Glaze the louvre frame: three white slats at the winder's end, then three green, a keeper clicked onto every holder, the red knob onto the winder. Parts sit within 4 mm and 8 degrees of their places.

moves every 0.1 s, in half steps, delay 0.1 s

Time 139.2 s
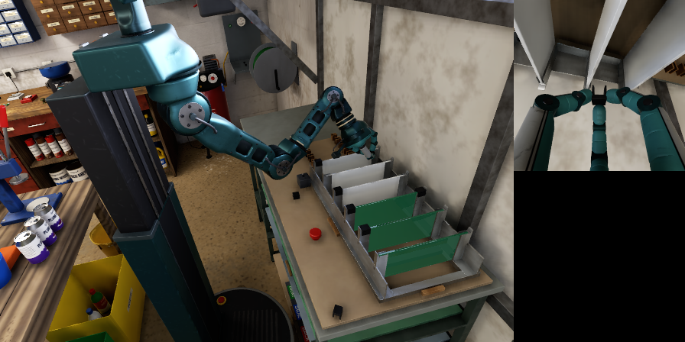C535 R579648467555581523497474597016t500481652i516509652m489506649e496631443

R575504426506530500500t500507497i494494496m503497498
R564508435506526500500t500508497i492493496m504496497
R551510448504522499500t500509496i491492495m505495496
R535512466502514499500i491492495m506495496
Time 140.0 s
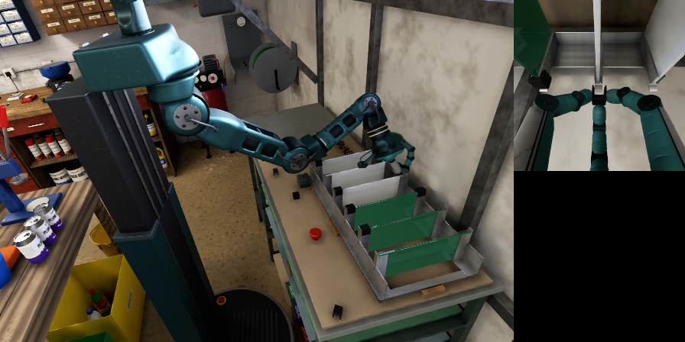C535 R598652448559580512522470593016t500481651i516509652m489506649e509622436

Ri494493497m502497499
Ri495494497m502497499
R499504498499496498500i495493497m502497498
R499510498499492498500i494493497m502497498
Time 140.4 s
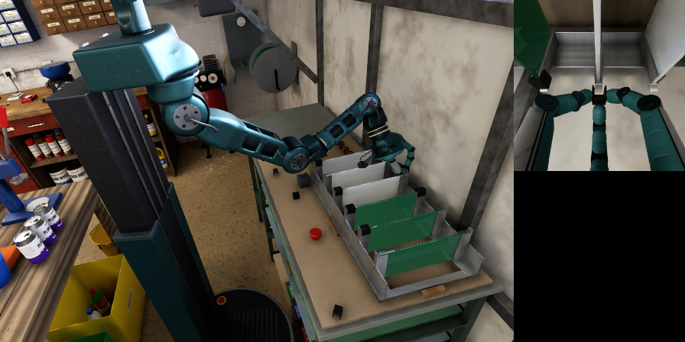C535 R598652448559580512522470593016t500481651i516509652m490506650e509622436

R499516498i494493497m502497498
R499520498i495493497m502497499
R500522500500498500500i495493497m502497499
R500522500i495493496m502497498
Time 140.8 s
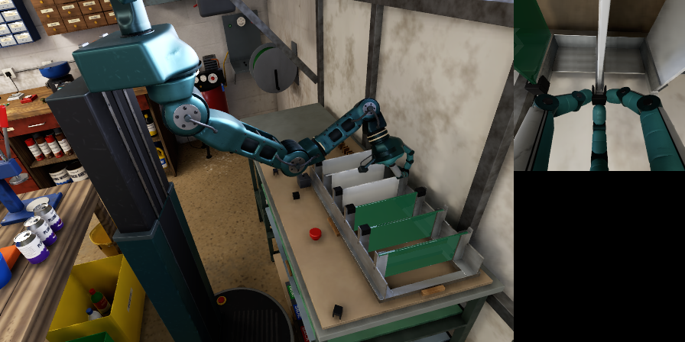C535 R598655447559580514519470594016t500481651i516509652m490506650e508624435

R498522501i495493497m502497498
R497522499i495493497m502497498
R496522499t500506498i495493497m502497498
R494530500499500503500t500507497i493492496m503496497
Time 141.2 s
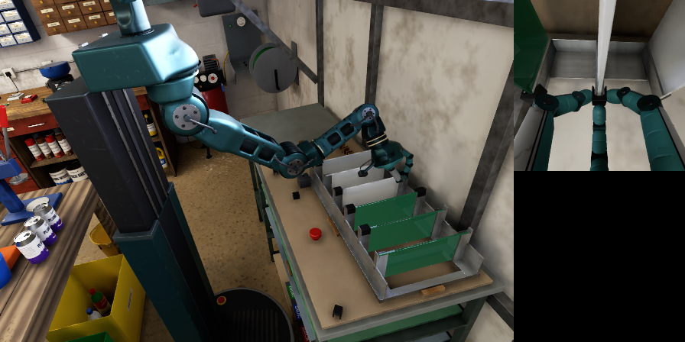C535 R598658447560579514518469594016t500482651i516509651m489506649e507625435

R496536499t500508497i492492495m505495496
R495538498i491491495m507494496
R493540498t500508497i489494495
R493542498
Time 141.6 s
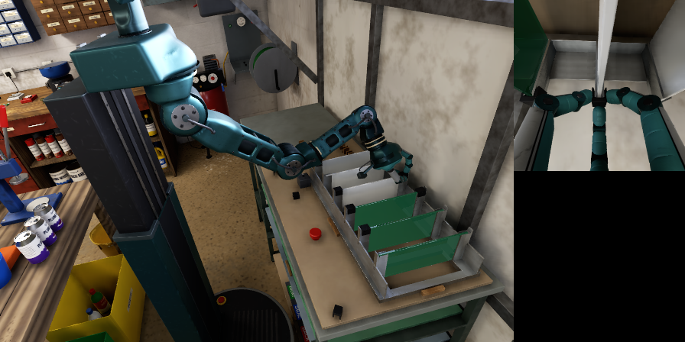C535 R597659447562578514517469593016t500482651i515509651m488507649e506626435

hold
hold
R497524499
R500508500t500506498i492495497m506497498
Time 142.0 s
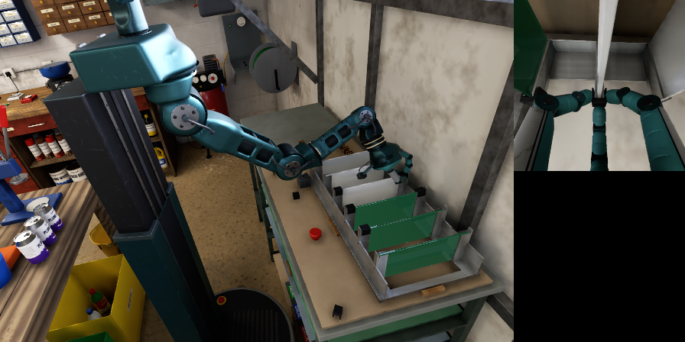C535 R597659447562577514517469593016t500482651i515509651m488507649e505627435

R502498499t500502499i497498499m502499499
R502492499t500500499i500500499m499501500
R500490500t500499499i501500499m498501500
R500488500t500499499i501501499m497502500
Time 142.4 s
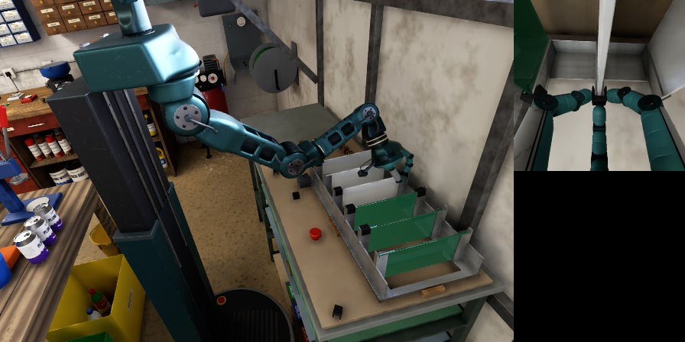C535 R598658447559580514518470594018t500481651i516509651m489507649e507625435

R500482500t500498500i501501500
R500474500m498501500
R497466503
R491462510496496501500t500498501i502501501m497502502
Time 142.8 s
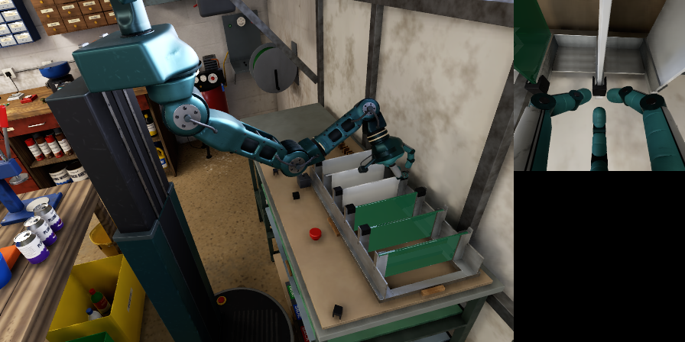C535 R597654447559580514518470594023t500479651i518510651m486508649e508624435

R477468523489490500500t500498501i503501501m495503503
R459478540484484497500t500498501m495503503
R440490558478476497500t500498501i502501501m496502502
R428494571473470497500
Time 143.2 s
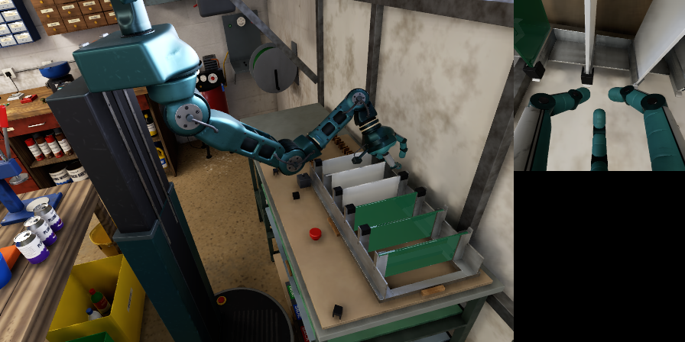C535 R593648452558580513512476596029t500477652i520511652m481511651e506625439

R421498575469468496500
R420502578467466497500m499501500
R420506578467466497500
R420508578470466498500
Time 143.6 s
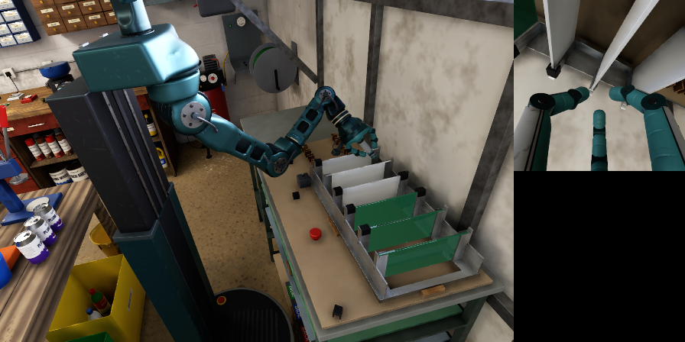C535 R574647470558581508485501599032t500475653i521512653m479512652e493631447

R420512578470466498500
R421516575470464498500
R420522573468464501500
R420526573468464501500
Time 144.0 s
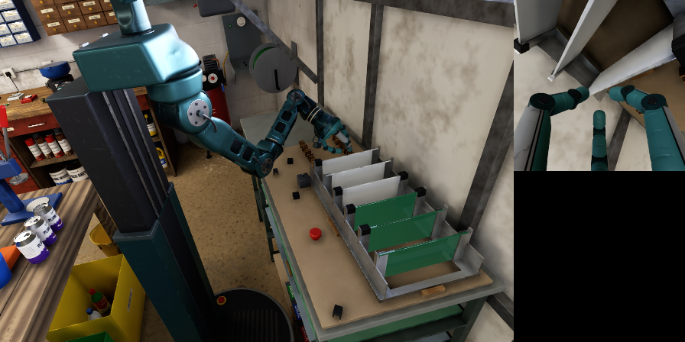C535 R557650486557582504461524589032t500475653i521512653m479512652e481636453

R419532571468466501500
R421536571468466501500
R421540569468464501500
R421542569470464500500
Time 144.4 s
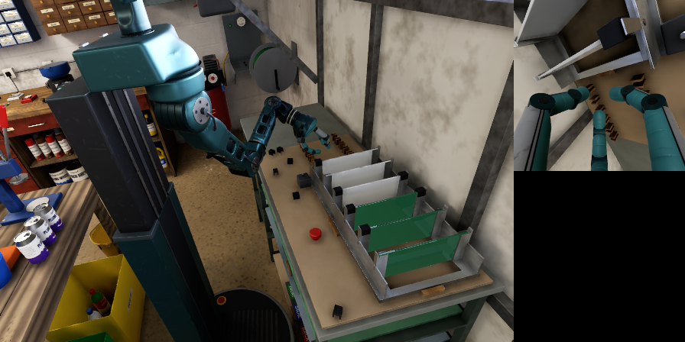C535 R540657501557582498440543568032t500475653i521512653m479512652e470638457

R421544569471464502500
R422544568469466503500
R426544565470466504500
R431542561474468503500
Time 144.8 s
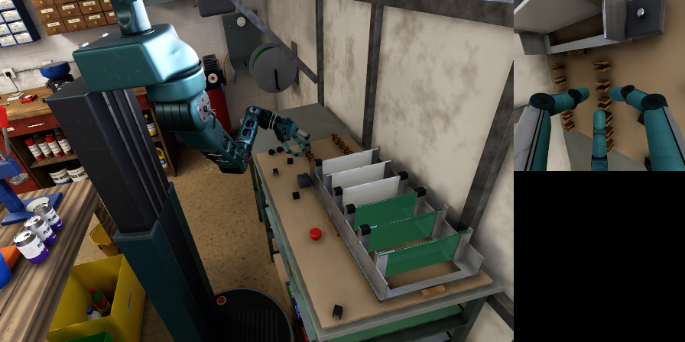C535 R523667516557582494426555539032t500475653i521512653m479512652e461637462

R440542551478472504500
R451538541482478504500
R469530526488486502500
R485522512494494502500
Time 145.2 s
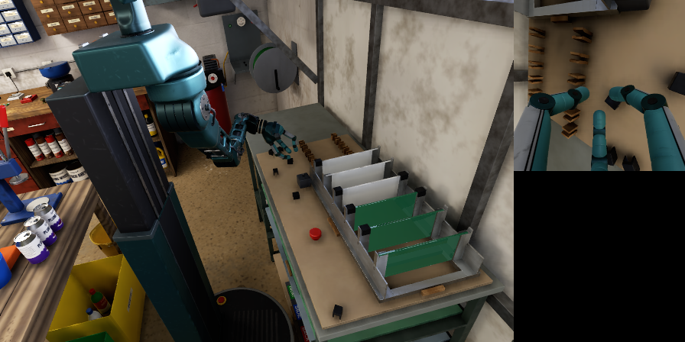C535 R512674525557582491420557517032t500475653i521512653m479512652e455634468

R495512504
hold
hold
hold
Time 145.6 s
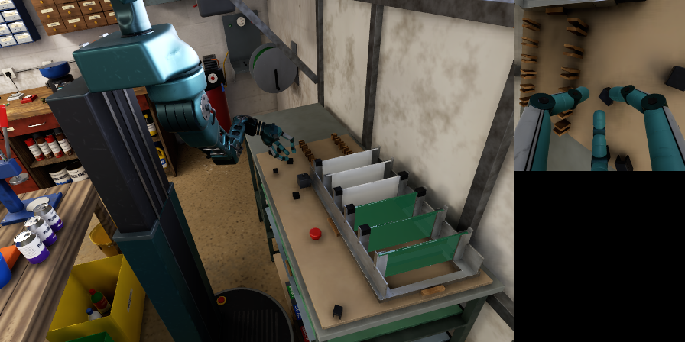C535 R510677527556582491419557513032t500475653i521512653m479512652e454632470

R502506499
R504514501
R504520501
R503522501
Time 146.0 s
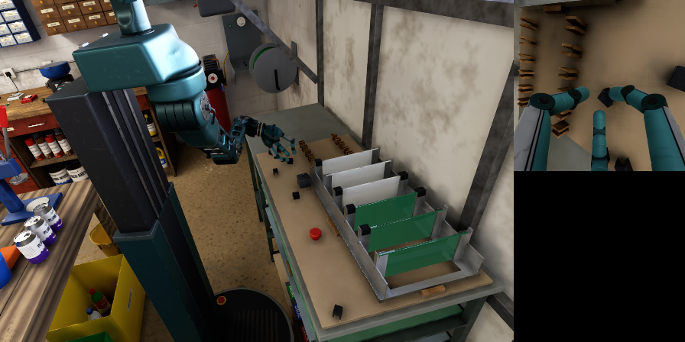C535 R510679527556582491419557513032t500475653i521512653m479512652e454632470

R500520500
R500516500t500503500i497498500m502499500
R500512500t500506500i495497500m507496500
R500506500m509495500
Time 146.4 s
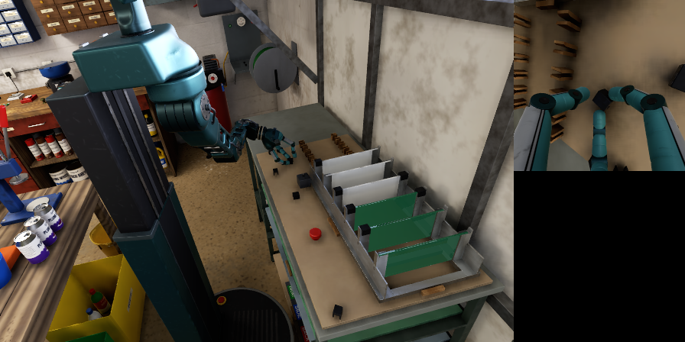C535 R510683527556582491419557513030t500477653i520511653m480512652e455631471

Rt500506500i495497500m504497500
Rt500503500i499499500
Rt500503498i494497497m505497497
Rt500505497i490494495m510494495
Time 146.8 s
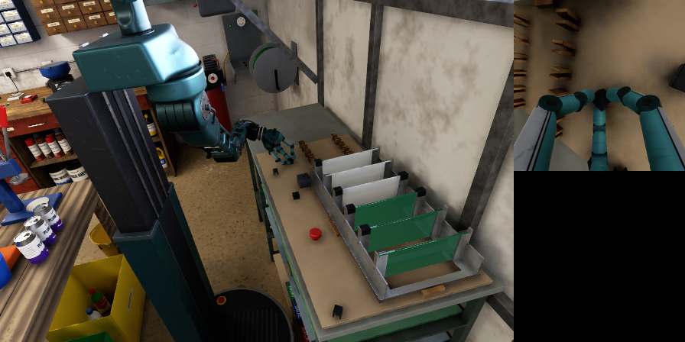C535 R510684527556582491419557513020t500483653i517510653m484509653e455631471

Rt500508495i485492492m514492492
hold
R500498500
R500490500t500501500
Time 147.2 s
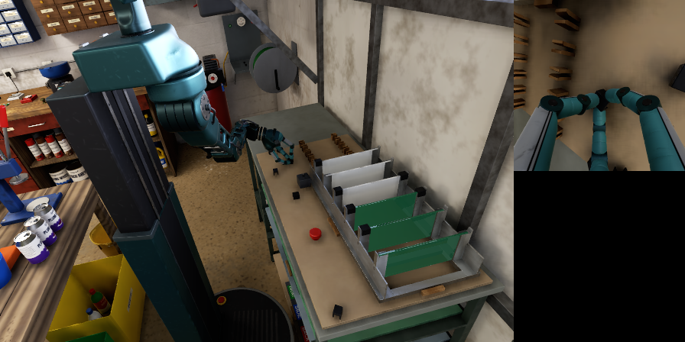C535 R510684527556582491419557513014t500490648i516509652m485509652e455631471

R501478497
R514464493500498500500
R531454485500496500500
R555450476500494500500
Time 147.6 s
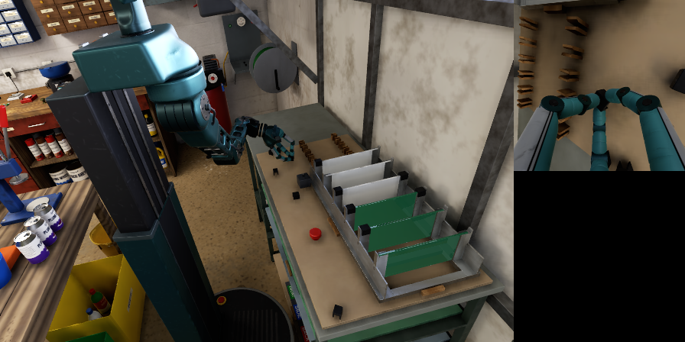C535 R511679527556582491419557513013t500491648i516509652m485509652e455632469

R573452467499490498500
R586454461499488498500
R588456460500488500500
R590458459502488499500
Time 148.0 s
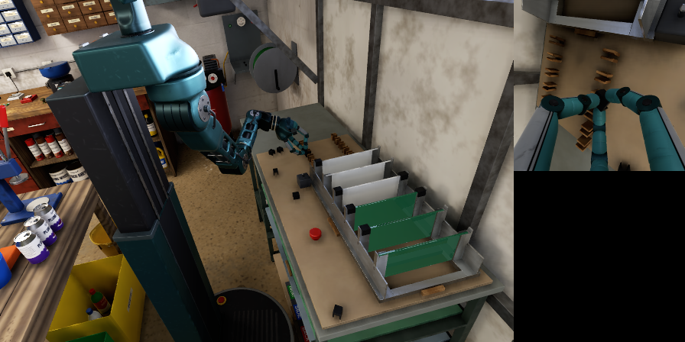C535 R528668519557582495418557506013t500491648i516509652m485509652e460637462

R590460459501488497500
R590460459501488497500
R590462459499488498500
R590464459499488498500
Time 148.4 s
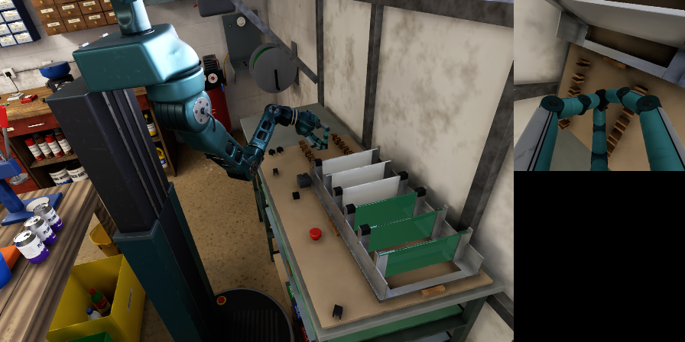C535 R547659511557582501418557499013t500491648i516509652m485509652e468640455

R590462459501488497500
R590464459501488497500
R591466459501488496500
R593474458501488496500
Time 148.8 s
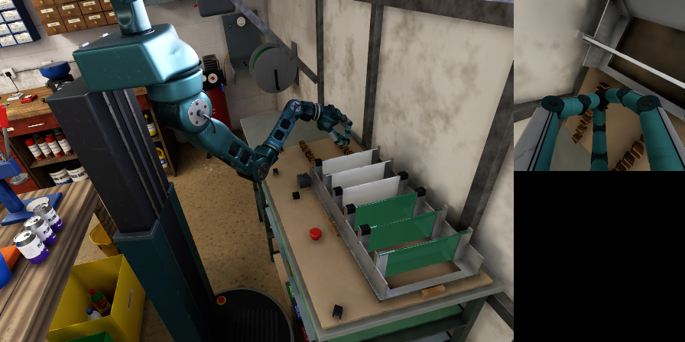C535 R567651502558581506419558492013t500491648i516509652m485509652e477638451

R589484457499488498500
R579496459499490498500
R564508464501492497500
R541514479
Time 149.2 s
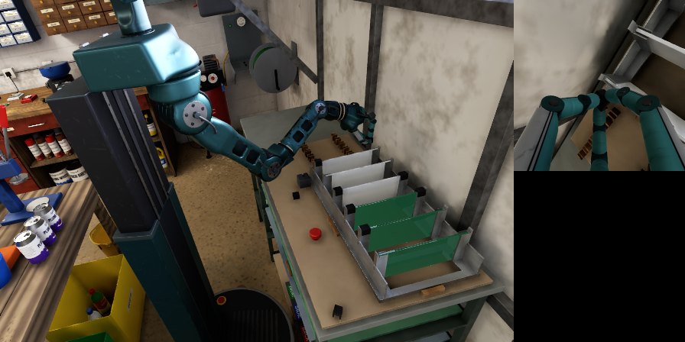C535 R585649494559580510421559485013t500491648i516509652m485509652e487635447

R519514489
R505510496
hold
R500502500
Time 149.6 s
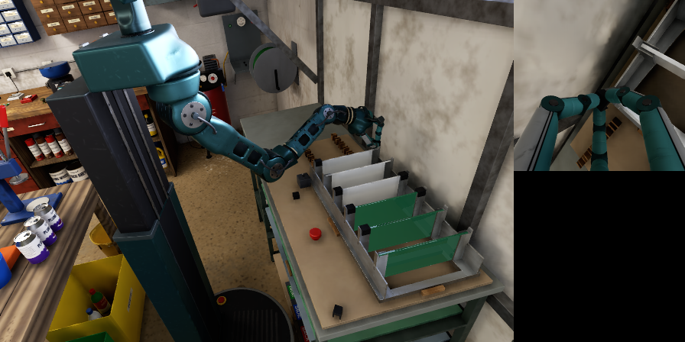C535 R589651491559580511422560485013t500491648i516509652m485509652e490635445

hold
R500502500500498500500
R500506500500496500500
R499512498500494500500
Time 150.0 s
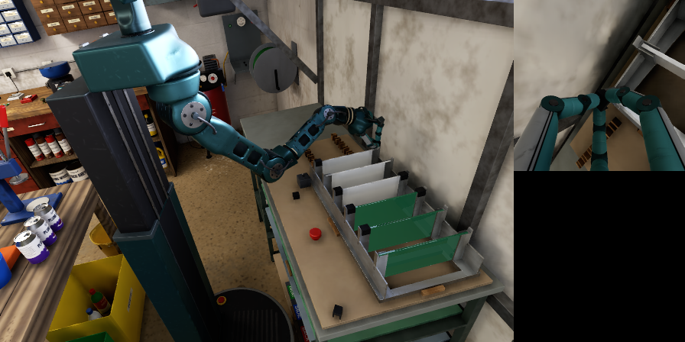C535 R589652491559580512422560485013t500491648i516509652m485509652e490635445

R499518498i486493493
R500520500
R500520500i486493493m513493493
R500520500i486493492m513493493
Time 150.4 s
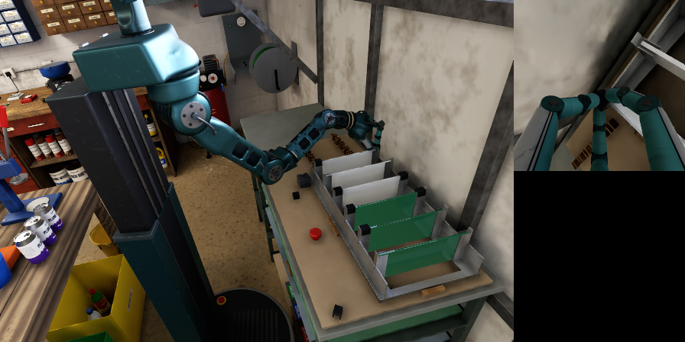C535 R589656491559580513422560482013t500491648i516509652m485509652e489636444

R498524501i486493493m513493493
R497526499i486493493m513493493
R497528499i486493493m513493493
R497536499t500501499i487493493m513493493
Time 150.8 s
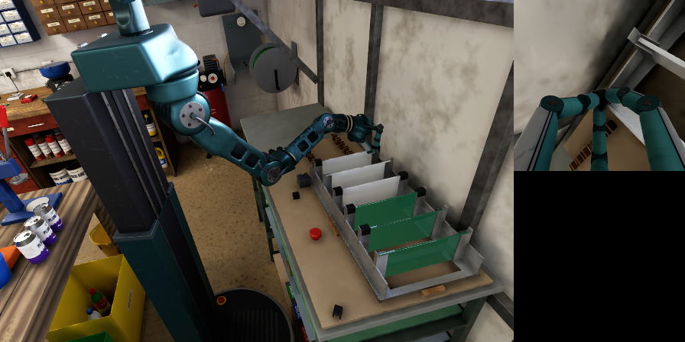C535 R589658491560579514423561483013t500491648i516509652m485509652e488637443

R496542499t500502499i487493493m513493493
R496546499t500501500
R496550499
R496552499
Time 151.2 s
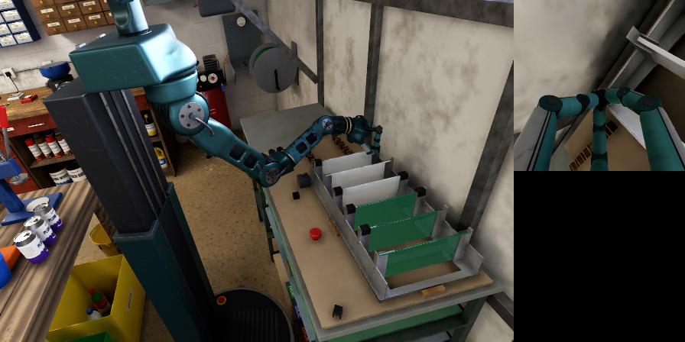C535 R588658491562577515425563483014t500490648i515509652m485508652e487637443

hold
hold
R500534500
R503516501i490494495m510494495
R505506502t500501500i496498499m503498499
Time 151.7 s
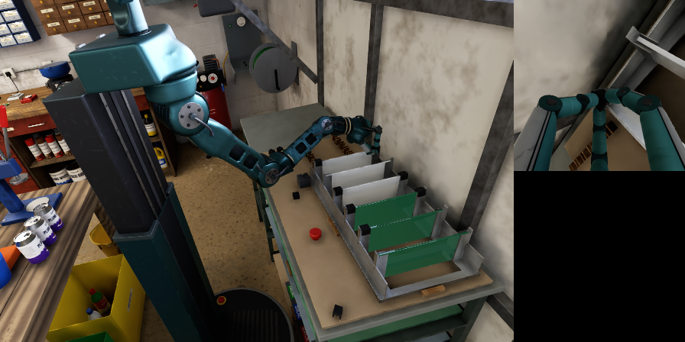C535 R588658491562577514424563483014t500490648i516509652m485508652e487637443

R505498502t500499500i501500500m499500500
R503496501t500497501
R503494501t500496500i501501499m499501499
R501484502t500496500i501501499m498501499
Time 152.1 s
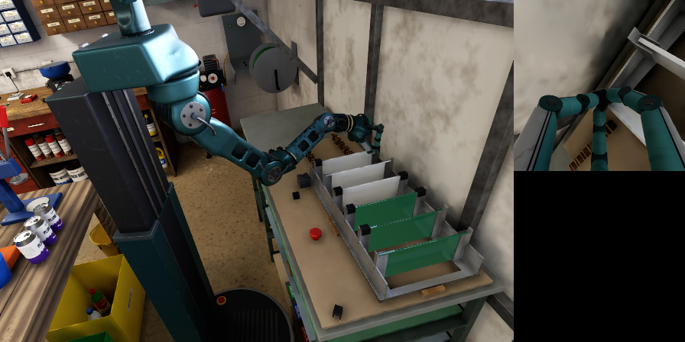C535 R589658491559580513422560482017t500489648i518510652m484509652e488637443

R500474500t500497500i502501499m497502500
R496466501
R491462505499500504500t500497501i502501500m498501500
R474468518501498510500t500494503m498501501
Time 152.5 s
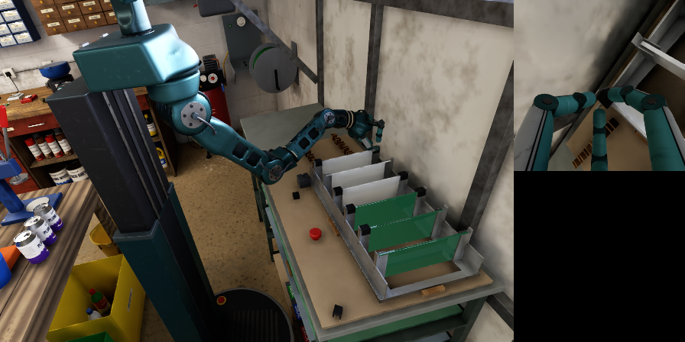C535 R589653491559580513422560482023t500485648i520511651m481511652e489636444

R454482531504498516500t500493504i501501501
R434500547506498523500t500494503
R420510556508496529500t500496501m499501500
R415518560509496531500
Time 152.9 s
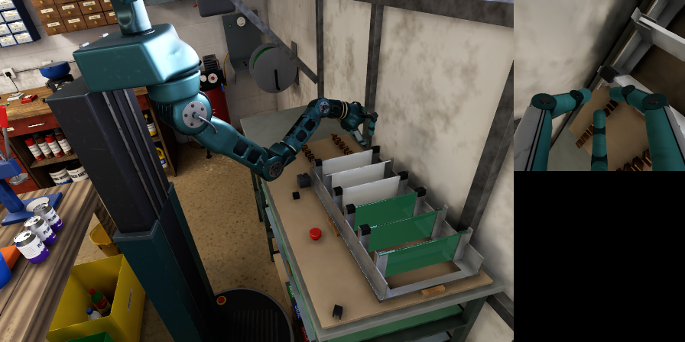C535 R579649498549585516416552483030t500478652i521512652m479512653e489635447

R415522560510496528500
R415524560510496528500t500499501
R415526560509496531500
R415526560509496531500
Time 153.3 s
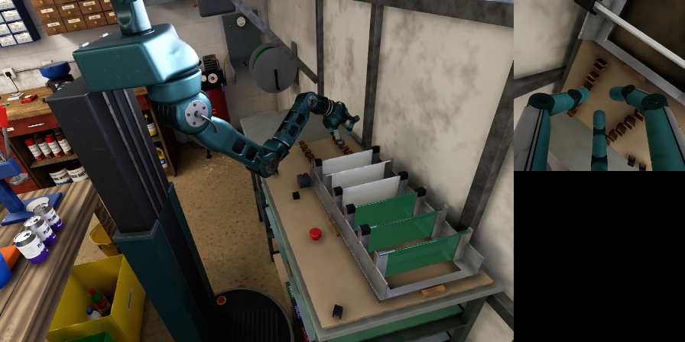C535 R563653509532592523408537483032t500476652i521512652m479512652e485634452

R417528559509496531500
R418528561509496531500
R416528562508496529500
R415528560510496528500
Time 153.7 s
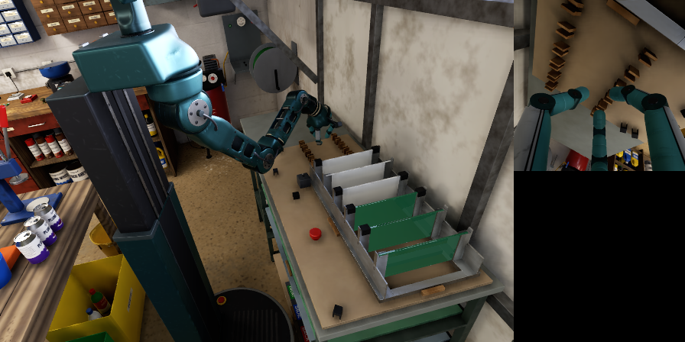C535 R542660524508595531403514482033t500475653i521512652m479512652e482633456

R417530559510496528500
R417530559509496531500
R417530559509496531500
R419530559510496528500
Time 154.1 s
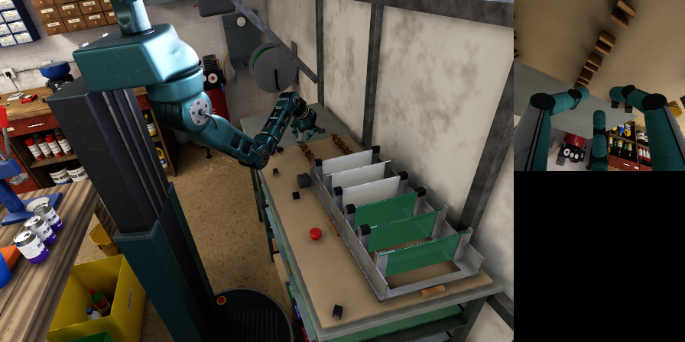C535 R526665536490593536402497480033t500475653i521512652m479512652e478632461

R420532556509496526500
R432532548509498524500
R448530538507498519500
R466526525505498513500
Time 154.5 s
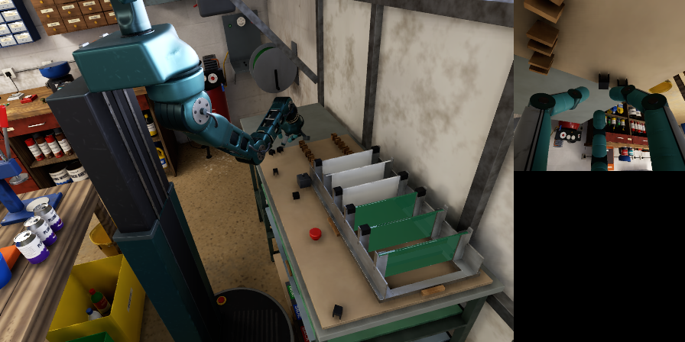C535 R506673549468585542406476477033t500475653i521512652m479512652e476630464

R483520512
R492512503
hold
hold
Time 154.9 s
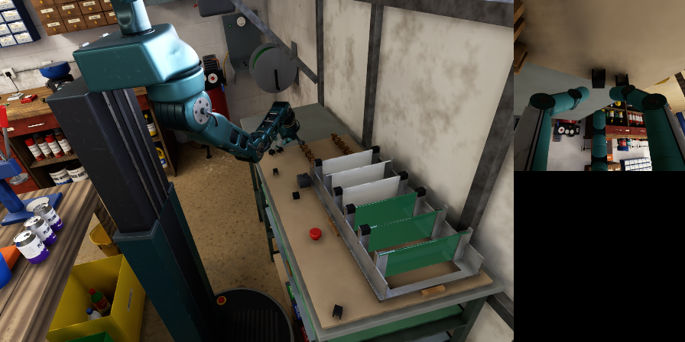C535 R501677553463582543408471475033t500475653i521512652m479512652e475630466

hold
R504506501500502500500
R504512501500506500500
R503518501
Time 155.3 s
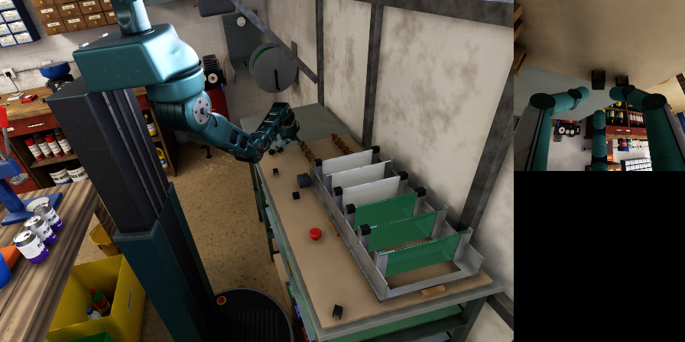C535 R501678553463582544407471476033t500475653i521512652m479512652e475630466

R500524500
R500522500
R500516500t500504500i498499500m502499500
R500510500t500506500i493496500m507496500
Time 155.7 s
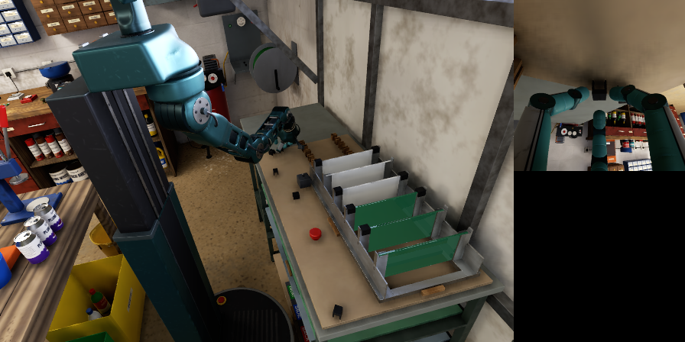C535 R502682553464582544407471478033t500475653i521512652m479512652e475630466

R500506500t500506500m509495500
Rt500506500m505497500
Rt500502499i499499499m501499499
Rt500505497i493496496m504498497
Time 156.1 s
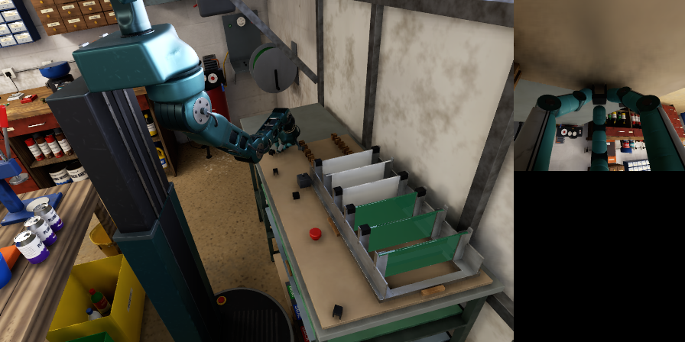C535 R502684553464582544407471478020t500481653i517510653m486508653e475630466

Rt500509495i488493493m509495494
Rt500511495i485492493m512493494
Ri486492493m508495496
hold
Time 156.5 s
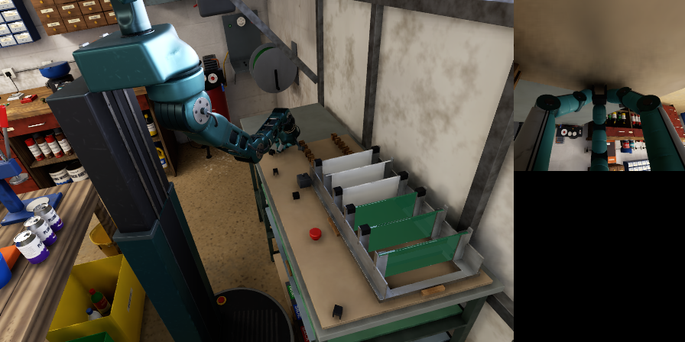C535 R502684553464582544407471478015t500482652i516509652m491505649e475630466

R500490500t500509496i489493494m505497497
R503478497t500507497i491495496m503498498
R511466490498506501500
R522462479492514501500
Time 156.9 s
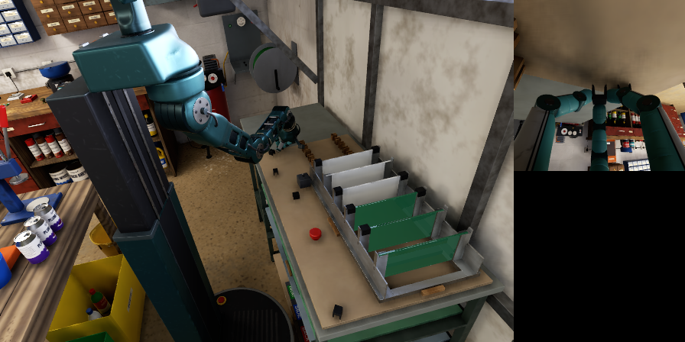C535 R502681553464582544407471478015t500482652i516509652m491505650e475630465

R540460464487524498500
R556460450482534498500t500508497i490494495m504498498
R567462438480542497500t500509496i488493494m505497497
R574462433480548497500t500510496i487492494m507496496
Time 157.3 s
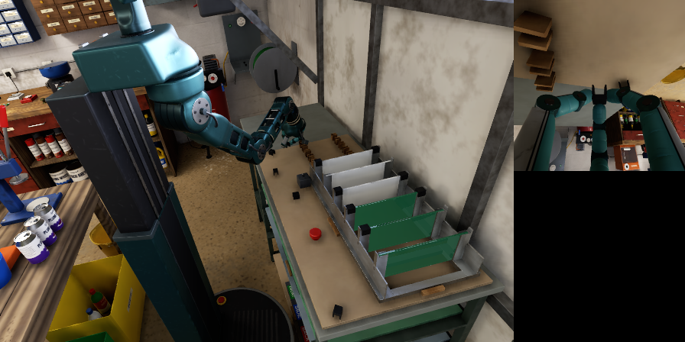C535 R512672544474587542404471501015t500482652i516509652m491505650e476630464

R578464432482550496500t500510495i487492493m508496495
R579464429483550495500
R579466429485552495500i487492493
R577468430487552492500i487492493
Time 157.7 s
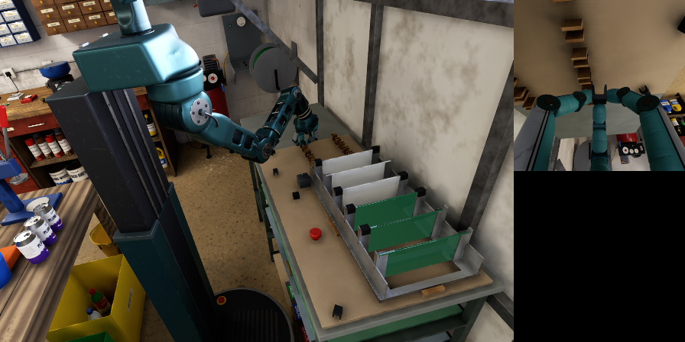C535 R529665529491592538411476538014t500482652i516509652m491505650e481629463

R579468429488552491500
R579470429491552493500
R579470429495554491500
R577472430499554490500
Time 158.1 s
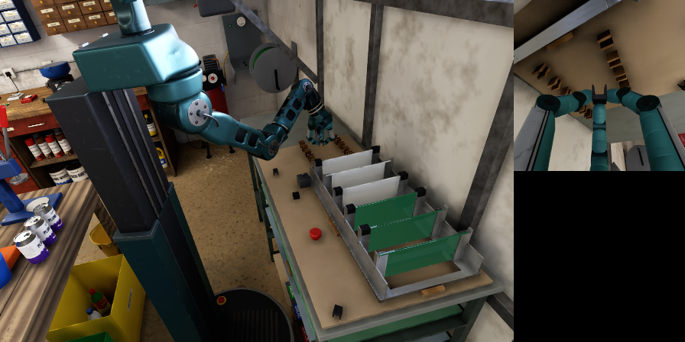C535 R546658514510595531431484571014t500482652i516509652m491505650e487626462

R576474428500552489500
R578474427502552489500
R578476427504552488500t500508497i489493494m506497496
R578478427508552487500t500507497i490494495m505498497
